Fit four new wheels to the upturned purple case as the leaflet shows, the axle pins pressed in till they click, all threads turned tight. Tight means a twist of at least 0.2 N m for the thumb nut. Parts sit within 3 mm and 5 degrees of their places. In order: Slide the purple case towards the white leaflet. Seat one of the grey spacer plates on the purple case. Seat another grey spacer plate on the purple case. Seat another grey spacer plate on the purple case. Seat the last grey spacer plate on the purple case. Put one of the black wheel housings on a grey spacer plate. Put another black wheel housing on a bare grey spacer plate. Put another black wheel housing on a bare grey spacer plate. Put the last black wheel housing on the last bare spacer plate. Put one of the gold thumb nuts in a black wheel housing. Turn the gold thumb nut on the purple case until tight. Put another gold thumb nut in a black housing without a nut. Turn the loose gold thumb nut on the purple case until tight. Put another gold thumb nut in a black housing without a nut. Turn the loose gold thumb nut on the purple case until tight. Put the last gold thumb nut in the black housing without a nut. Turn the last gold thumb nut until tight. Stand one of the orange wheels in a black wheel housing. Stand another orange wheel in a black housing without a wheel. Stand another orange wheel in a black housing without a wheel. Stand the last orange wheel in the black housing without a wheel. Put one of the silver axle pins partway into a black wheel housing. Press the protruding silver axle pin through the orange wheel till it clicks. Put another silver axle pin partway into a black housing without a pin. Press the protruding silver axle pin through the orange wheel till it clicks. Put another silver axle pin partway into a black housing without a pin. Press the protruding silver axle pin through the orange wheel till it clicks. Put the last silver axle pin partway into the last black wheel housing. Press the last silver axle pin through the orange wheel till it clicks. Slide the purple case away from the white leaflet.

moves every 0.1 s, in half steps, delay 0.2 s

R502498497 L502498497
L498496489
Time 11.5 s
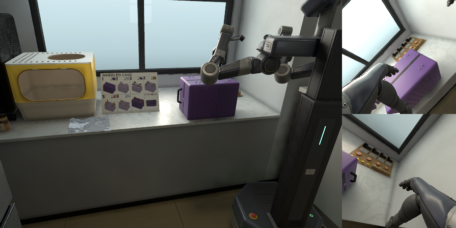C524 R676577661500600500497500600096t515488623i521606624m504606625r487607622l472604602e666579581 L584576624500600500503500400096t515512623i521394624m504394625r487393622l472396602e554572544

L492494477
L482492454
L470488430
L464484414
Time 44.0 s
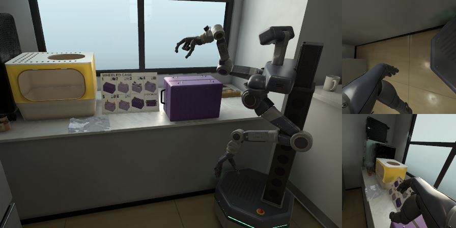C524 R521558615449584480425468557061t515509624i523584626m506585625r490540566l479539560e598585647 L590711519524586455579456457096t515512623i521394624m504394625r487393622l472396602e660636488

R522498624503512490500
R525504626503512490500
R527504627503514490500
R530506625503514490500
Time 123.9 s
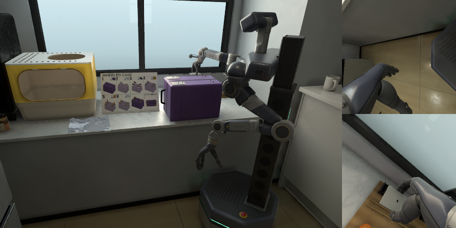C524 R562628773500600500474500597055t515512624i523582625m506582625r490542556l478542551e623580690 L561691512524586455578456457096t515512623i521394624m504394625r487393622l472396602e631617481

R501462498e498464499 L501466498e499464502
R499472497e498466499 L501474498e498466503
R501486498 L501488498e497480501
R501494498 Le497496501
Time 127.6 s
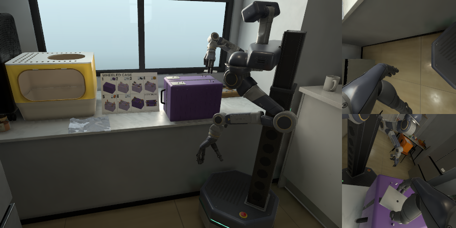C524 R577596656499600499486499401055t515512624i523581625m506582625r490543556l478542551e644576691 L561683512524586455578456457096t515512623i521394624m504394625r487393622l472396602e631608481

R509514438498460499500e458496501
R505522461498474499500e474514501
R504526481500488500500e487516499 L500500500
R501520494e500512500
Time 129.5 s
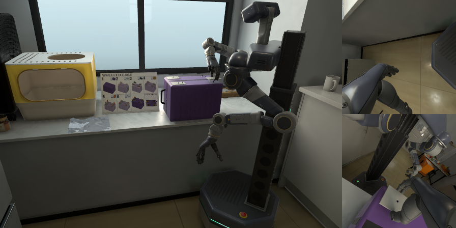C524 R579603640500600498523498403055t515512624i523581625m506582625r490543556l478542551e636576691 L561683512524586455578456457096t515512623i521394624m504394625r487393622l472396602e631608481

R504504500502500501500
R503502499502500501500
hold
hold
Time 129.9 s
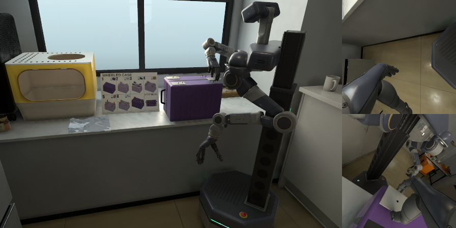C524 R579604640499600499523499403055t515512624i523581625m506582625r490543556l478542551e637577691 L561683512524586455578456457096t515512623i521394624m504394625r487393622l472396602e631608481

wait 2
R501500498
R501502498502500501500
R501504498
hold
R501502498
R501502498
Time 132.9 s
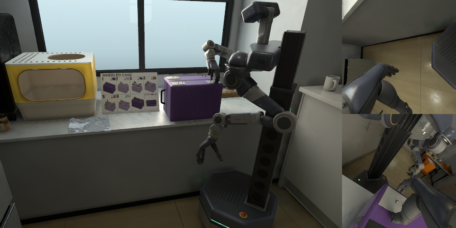C524 R579607640499600500523500403065t515507624i524586625m506586625r490543556l478542551e637578691 L561683512524586455578456457096t515512623i521394624m504394625r487393622l472396602e631608481

R506458506500506500500r500497504l501498505
R510454518500512500500r500498504l500500503
R522464545500528500500r500499505l500500502
R532480572500544500500t500501500l500500502e587500494
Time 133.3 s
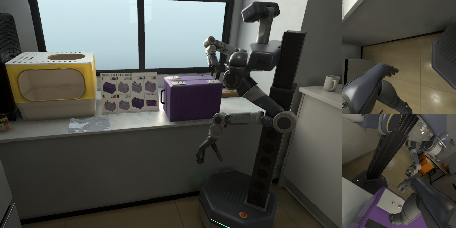C524 R580598642499600500519500402069t515505624i524588625m506588625r490540562l478540557e639573691 L561683512524586455578456457096t515512623i521394624m504394625r487393622l472396602e631608481

R539492591500554500500e604502485
R544500598500558500500r500500501e602506477
R543504600500560500500e596512471
R542508599501560498500l501499501e581510469
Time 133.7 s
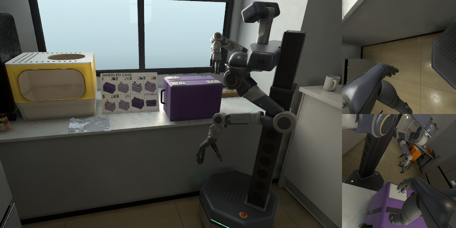C524 R588596661499600500481500402068t515505624i524588625m506588625r490540566l478540559e660574688 L561683512524586455578456457096t515512623i521394624m504394625r487393622l472396602e631608481

R542508599501560498500e573508467
R542510599501560498500e560508468
R542514599501560498500e553510469
R543516597502560501500e545508471
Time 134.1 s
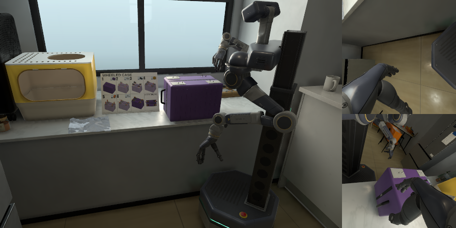C524 R598599686500600500435499424068t515505624i524588625m506588625r490540566l479539559e675576681 L561683512524586455578456457096t515512623i521394624m504394625r487393622l472396602e631608481

R541516596502560501500e539500474
R541518596501558498500e528500480
R540520598501558498500e522504483
R538524597503558499500e519508483
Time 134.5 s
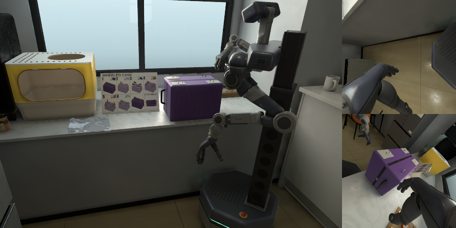C524 R607602705500600499410499455068t515505624i524588625m506588625r490540566l479539559e684577675 L561683512524586455578456457096t515512623i521394624m504394625r487393622l472396602e631608481

R538530597503560499500e514506488
R540532598502560501500e510506492
R542536599502560501500e506508494
R540542598503560499500e497512501
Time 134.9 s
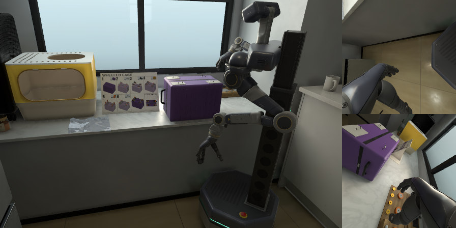C524 R615609727500600499400500499068t515505624i524588625m506588625r490540566l479539559e687579673 L561683512524586455578456457096t515512623i521394624m504394625r487393622l472396602e631608481

R537550599501560498500e494510503
R536558596500558500500e489510507
R535566590503556499500
R531572586503552499500
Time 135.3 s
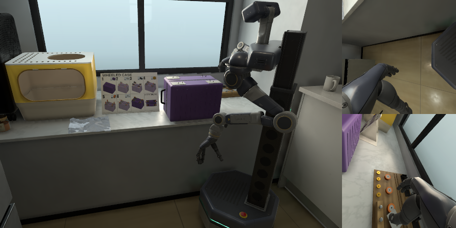C524 R625620749500600499410500543068t515505624i524588625m506588625r490540566l479539559e685581674 L561683512524586455578456457096t515512623i521394624m504394625r487393622l472396602e631609481

R527584576503546499500
R524594565503540499500e468534516
R517604550503530499500e466540510
R509602536503522499500e464542509
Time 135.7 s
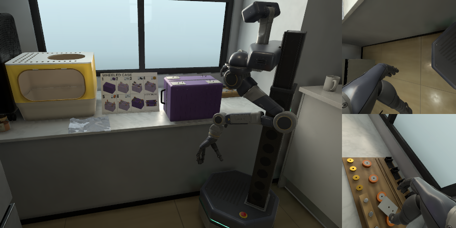C524 R632638766500600499431500572068t515505624i524588625m506588625r490540566l479539559e679587677 L561683512524586455578456457096t515512623i521394624m504394625r487393622l472396602e631608481

R502582520503512499500e471534506
R499552506503506499500
R497524501
hold
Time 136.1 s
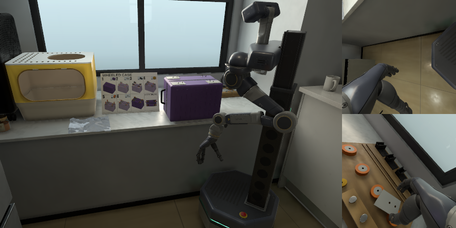C524 R634656771500600500439500579068t515505624i524588625m506588625r490540566l479539559e673594678 L561683512524586455578456457096t515512623i521394624m504394625r487393622l472396602e631608481

hold
hold
hold
hold
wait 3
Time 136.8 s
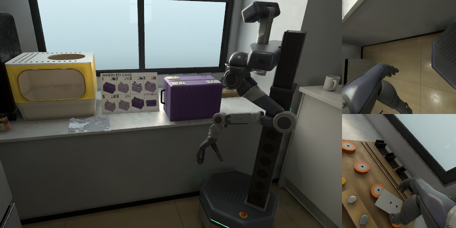C524 R634657771500600500439500580068t515505624i524588625m506588625r490540566l479539559e673595678 L561683512524586455578456457096t515512623i521394624m504394625r487393622l472396602e631608481

R497496498
hold
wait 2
R499506497
R499516497
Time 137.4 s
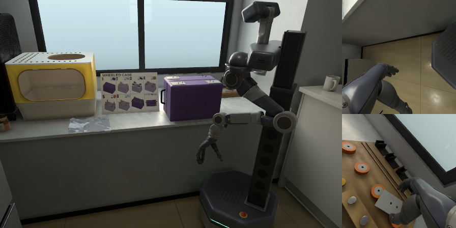C524 R633657771500600500439500580068t515505624i524588625m506588625r490540566l479539559e673595679 L561683512524586455578456457096t515512623i521394624m504394625r487393622l472396602e631608481

R498526499
R498532499
R498530499
R501526498
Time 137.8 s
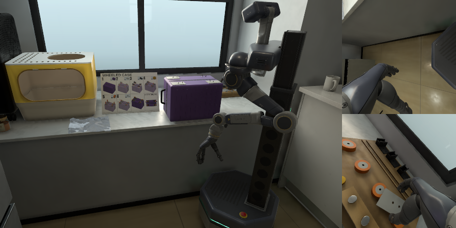C524 R633662771500600500439500579068t515505624i524588625m506588625r490540566l479539559e671598679 L561683512524586455578456457096t515512623i521394624m504394625r487393622l472396602e631608481

R499518497
R499510497
R500504500
hold
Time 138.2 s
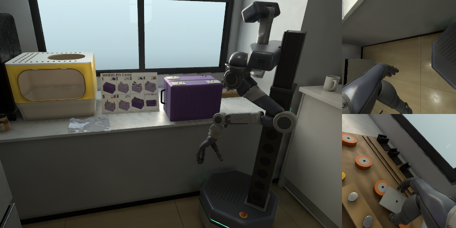C524 R633667771500600500439500579068t515505624i524588625m506588625r490540566l479539559e669600679 L561683512524586455578456457096t515512623i521394624m504394625r487393622l472396602e631608481

hold
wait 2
R500498496t500505500i500494500m500495500
R503498495
Rt500505500i500494500m500495500
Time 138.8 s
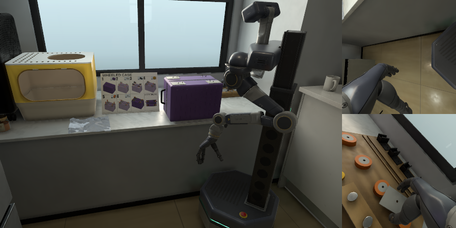C524 R633667772500600500439500580066t515506624i524587625m506587625r490540566l479539559e669600679 L561683512524586455578456457096t515512623i521394624m504394625r487393622l472396602e631608481

Rt500505500i500495500m500495500
Rt500499500i500499500m500495500
Rt500501500m500499500
Rt501508500i500497500m500499500r500500499l500500499
Rt501515499i500494500m500497499r500500497l500500497
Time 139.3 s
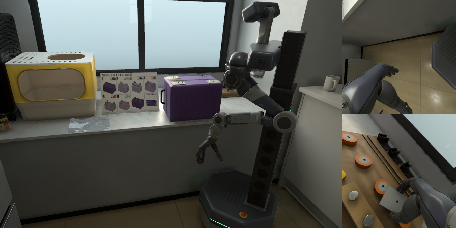C524 R633667771500600500439500580058t515509624i524582625m506582625r490540566l479539559e669600678 L561683512524586455578456457096t515512623i521394624m504394625r487393622l472396602e631608481

Rt501516499i499493500m500494499l501500497
Rr500500497
Rt501515498i499491499m500492498r500500497l501501497
R499496497
R499490497m500492499r500500497l500500498
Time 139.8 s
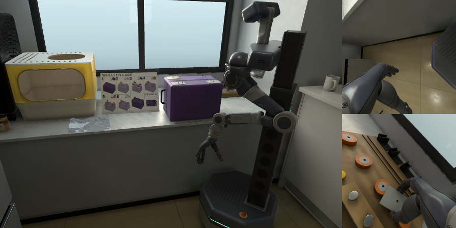C524 R633667771500600500439500580056t515512624i523582626m506582625r490540563l479539556e669600678 L561683512524586455578456457096t515512623i521394624m504394625r487393622l472396602e631608481

R501484498r500500497l500500498
R501478498t501515498i500492499m500492499l500500498
R500466500t501514498i500492499m500493499r500501498l500501498
R499464497
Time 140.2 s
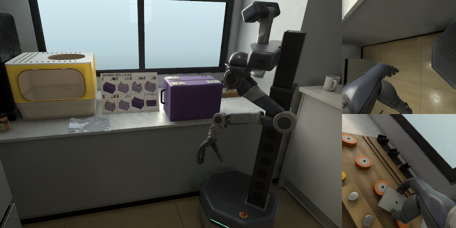C524 R633665771500600500439500580048t515516624i523578625m506579625r490540559l479540553e670599678 L561683512524586455578456457096t515512623i521394624m504394625r487393622l472396602e631608481

R499468497
R499482497t501515498r499501499l500501499e505486503
hold
R501498498
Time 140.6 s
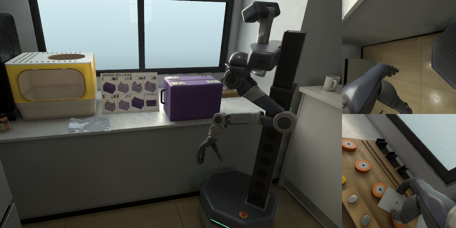C524 R633658771500600500439500580047t515515624i524577625m507578625r491541558l479540552e672596678 L561683512524586455578456457096t515512623i521394624m504394625r487393622l472396602e631608481

Rr500501499l500501500
R501496498 L501498498
R499488497e499490502 L501490498e500490500
R499472497e499474502 L501474498e500474500
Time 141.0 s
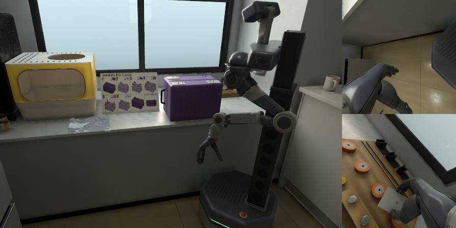C524 R633658771500600500439500580047t515515624i524577625m507578625r490542556l478542551e672596678 L561683512524586455578456457096t515512623i521394624m504394625r487393622l472396602e631608481

R501456498e500460500 L499460497e500462500
R501448498e500456500 L499454497e500458500
R499450497e500456500 L501454498e500458500
R499460497e497460501 L501462498e500460500
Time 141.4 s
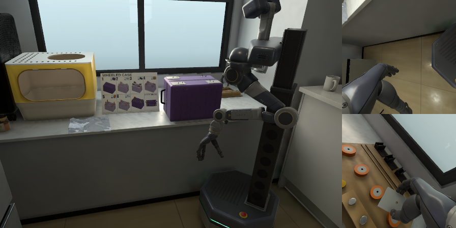C524 R633650771500600500439500580047t515515624i524577625m507578625r490542556l478542551e673588678 L561675512524586455578456457096t515512623i521394624m504394625r487393622l472396602e631601481

R501476498e496472500 L501478498e499472502
Rt503515498r500501499
hold
hold
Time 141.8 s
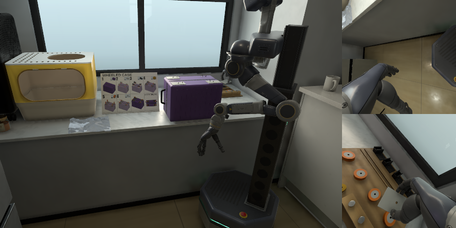C524 R633645771500600500439500580047t515515624i524577625m507578625r490542556l478542551e672582678 L561670512524586455578456457096t515512623i521394624m504394625r487393622l472396602e631595481

hold
R499498497
R498488496500498500500
R497472494500496500500
R494446487500490500500
